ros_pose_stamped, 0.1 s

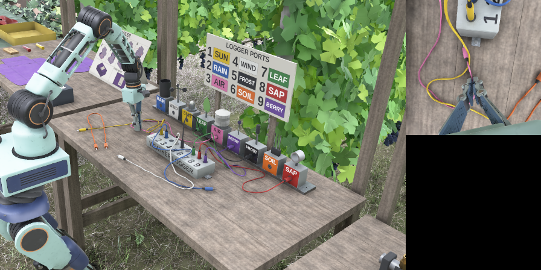R 543 166 31, 4 -10 -99, -93 -36 0, 2. Base. Camera -453 -1362 922, 60 66 -45, 76 -65 5
pose: {position: {x: 0.5426, y: 0.1658, z: 0.0307}, orientation: {x: 0.824, y: -0.564, z: 0.044, w: 0.029}}
gripper: {position: 0.0023}
base: {forward: 0.0000, left: 0.0000, turn_left: 0.000}

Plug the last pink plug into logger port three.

pose: {position: {x: 0.5365, y: 0.1659, z: 0.0587}, orientation: {x: 0.824, y: -0.564, z: 0.043, w: 0.030}}
gripper: {position: 0.0000}
base: {forward: 0.0002, left: 0.0000, turn_left: 0.000}
